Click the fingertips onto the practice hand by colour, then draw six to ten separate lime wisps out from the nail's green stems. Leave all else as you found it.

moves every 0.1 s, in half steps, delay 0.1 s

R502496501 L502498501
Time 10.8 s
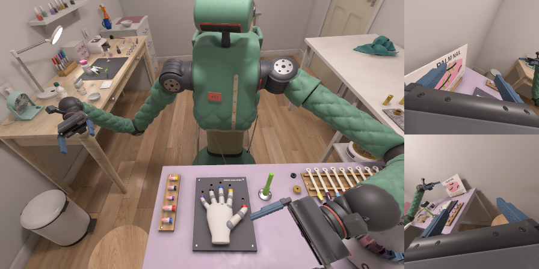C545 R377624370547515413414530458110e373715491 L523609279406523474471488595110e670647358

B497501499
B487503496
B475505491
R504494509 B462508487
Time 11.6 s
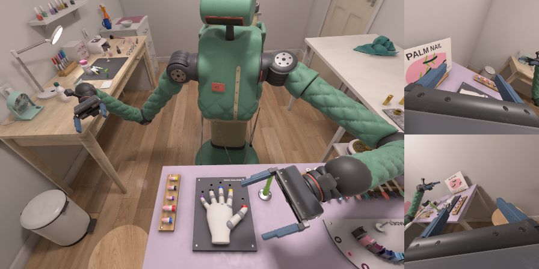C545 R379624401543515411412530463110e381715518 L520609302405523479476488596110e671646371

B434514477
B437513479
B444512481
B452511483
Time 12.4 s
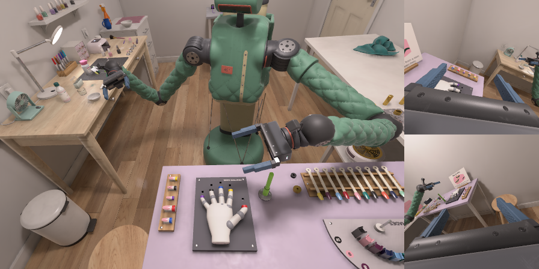C545 R387624454534515407409530472110e401715573 L518609341403523489486488598110e674647397

hold
hold
hold
L504494505
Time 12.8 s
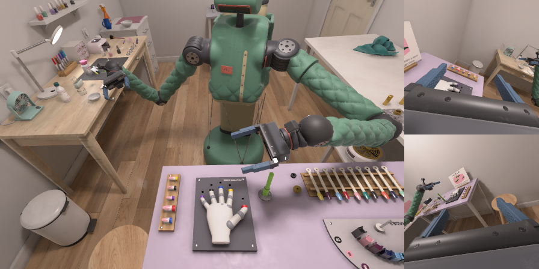C545 R386624454534515407409530472110e401715574 L517610341403523489486488598110e674647398

Le501490498
Le513466498
Le519452499
Le513454498
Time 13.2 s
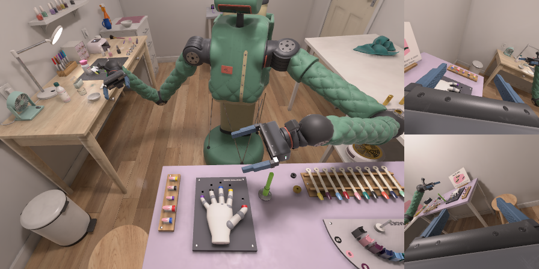C545 R387624454534515407409530472110e401715574 L517610341403523489486488598110e677641398

R502496501 L501496503e514454499
Le510458499
Le512456500
hold
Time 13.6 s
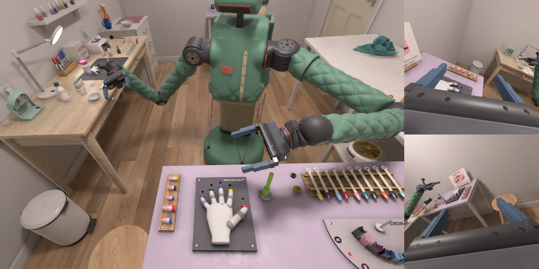C545 R387624454534515407409530472110e402715574 L517609341403523489486488598110e680631398

Le501486498
hold
hold
hold
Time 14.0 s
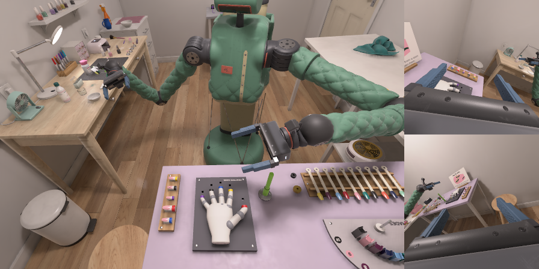C545 R387624454534515407409530472110e401715574 L517609341403523489486488598110e681628398

hold
R509498484501496503460 L520500498502490497500
R516500468501492505460 L538504490507480492500
R525500452500488507460 L556506484509470489500
R530504441502486508460 L560510484510466487500
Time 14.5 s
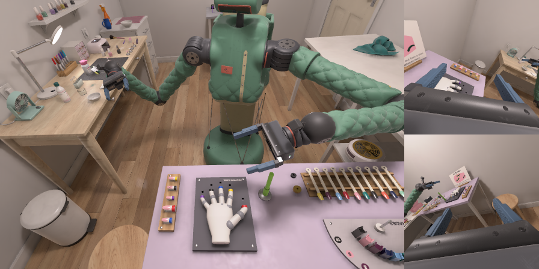C545 R388624450536516408409529469084e399714573 L521610340405526483479487597110e685624401

R535504428503482511460 L567510481510464487500
R538506423503480511463 L564510482510464487500
R540506415502480513500 L567510481511464485500
R541506413502480513500 L566510483511464485500
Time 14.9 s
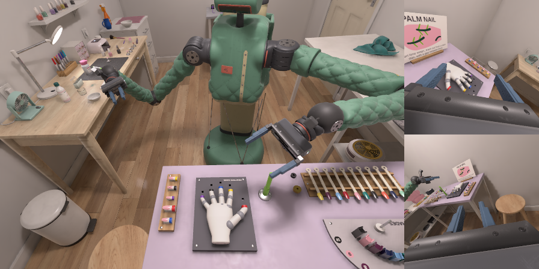C545 R395626434547521414412523457029e387706563 L535613335416537460452483586110e695615409

R540506410502478513500 L570510483511464485500e519484518
R541506413502478513500 L566510485510464487500e514484515
R541506413504480514500 L566510485510464487500
R539506412504480514500e456454412 L569510485511464485500
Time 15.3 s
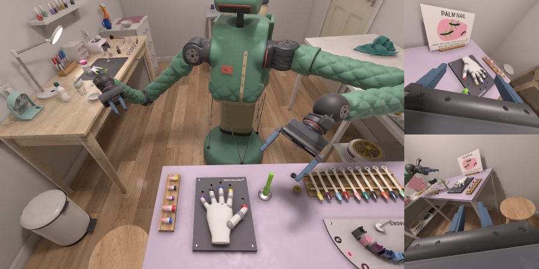C545 R403628417556526422417516446029e379699553 L547615332430547446432483572110e698612413

R538506414502480513500e466464407 L569512485511464485500
R541506413502478513500e475468395 L569510485511462485500
R538504418502478513500e485472394 L568508486511464485500
R537504420502480513500e494476390 L569508489511464485500
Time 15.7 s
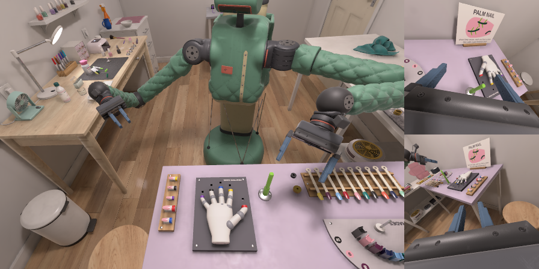C545 R412630397566535433427510433029e370689529 L563618328454558433413486547110e701610416

R536504417502480513500e502480385 L571510490511464485500
R538506414502480513500e511482381 L569510489510464487500
R540506410502478513500e518482377 L567510488508464486500
R543506405504478514500e525478369 L566508490508466486500
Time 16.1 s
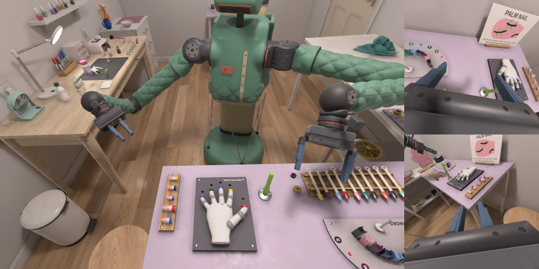C545 R418632381571541443435506424029e371685512 L575621326475566429404491526110e701609416

R541508406504478514500e531476370 L555506493509472489500
R543506402503476515500e538472370 L544502496508476491500
R541508406503476515500e542468376 L523502500
R542506404503476515500e547462375
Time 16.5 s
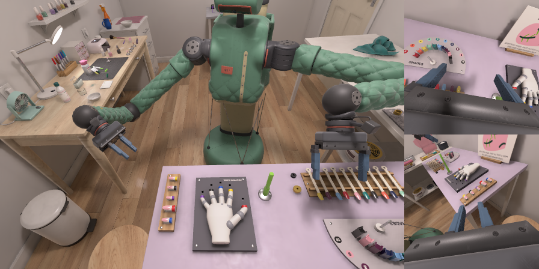C545 R427634361575549456449502414029e376680487 L587623323496571430400499505110e701607416

R542508404503478515500e552460378
R540506403503478515500
R537508404503478515500
R538508402502476513500
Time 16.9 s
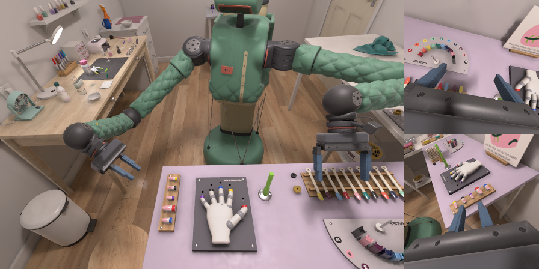C545 R436637340576558471465500407029e386672463 L588623323498572431400499503110e701607416

R537510408502478513500
R538512414503476515500
R537516431503478515500
R537520448503478515500
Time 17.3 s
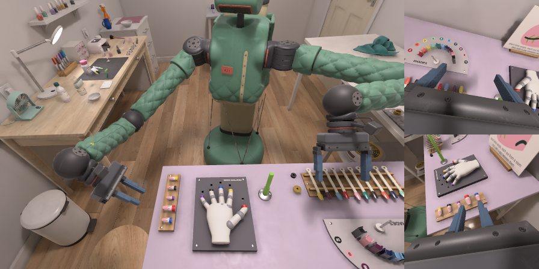C545 R444639321574566486482499402029e398658442 L588623323498572431400499503110e701607416

R528524475502482513500
R521520496499486509500
R509516505500492504500
R502506504
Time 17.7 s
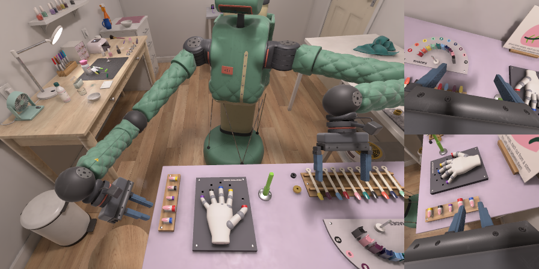C545 R451644313569573497496500400029e406651432 L588623323497572430400499503110e701607416

hold
hold
R501498503
hold
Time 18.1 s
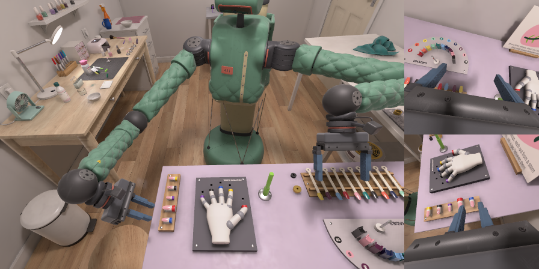C545 R451645313568573498497500400029e406652432 L588623323498572430400499503110e701607416

hold
hold
R498496503 L498494503
R496494507 L497492505
hold
